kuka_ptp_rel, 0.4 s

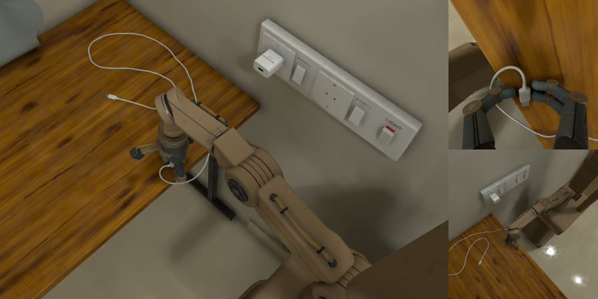R joints 5 69 36 -23 87 -10, 503 -26 -2, 4 4 -100, 93 -36 2, 21, tips 0 -18 107, 10 18 109, -10 18 108. Torso joints 275. Camera 87 298 932, 33 -40 -85, -72 -69 4

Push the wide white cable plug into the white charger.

PTP_REL {A1 -0.02, A2 -0.13, A3 0.42, A4 0.15, A5 -0.35, A6 0.13}
GRIP(15.6)
SET_thumb({thumb_x 0.0, thumb_y 5.0, thumb_z -0.1})
SET_index({index_x 0.0, index_y -5.1, index_z -0.7})
SET_middle({middle_x 0.0, middle_y -4.5, middle_z 0.9})
